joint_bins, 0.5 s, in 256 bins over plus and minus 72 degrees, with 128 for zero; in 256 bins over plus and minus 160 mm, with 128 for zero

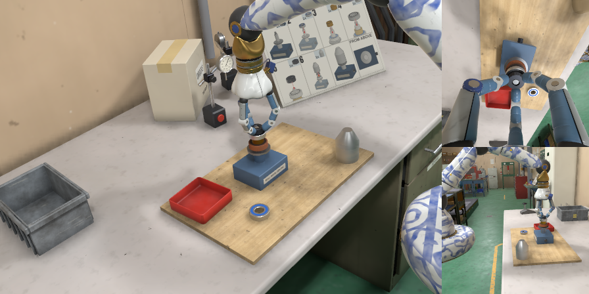R joints 6 37 -11 81 8 63 -159, 585 -115 157, 1 0 -100, -78 63 -1, 23, tips 0 -21 145, 21 9 146, -13 8 144. Torso joints 475. Base. Camera 190 802 736, 40 -75 -53, -91 -40 -12

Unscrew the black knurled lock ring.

184 139 218 128 64 137 108 14 128 128 128 128 128 129 127 128 129 129 128 128 128
